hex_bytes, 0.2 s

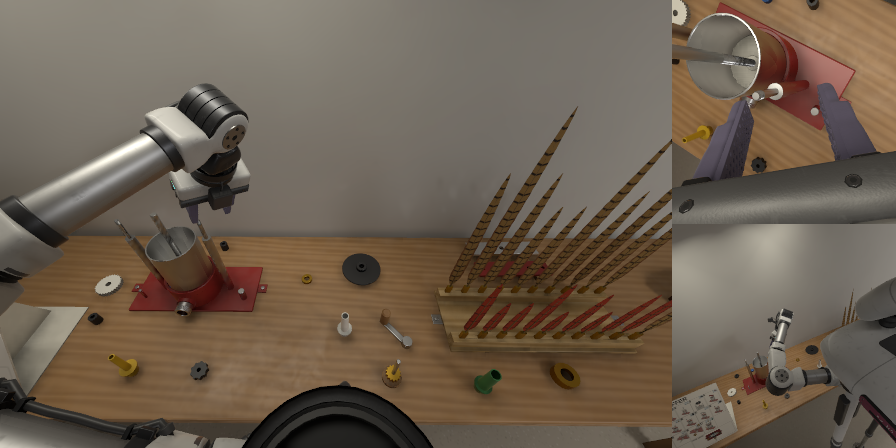R -240 352 389, -38 90 22, 76 18 62, 50. Base. Camera 617, 0 70 71, 100 0 0

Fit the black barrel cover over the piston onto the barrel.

6E5A1581F78F74BA87888800800800
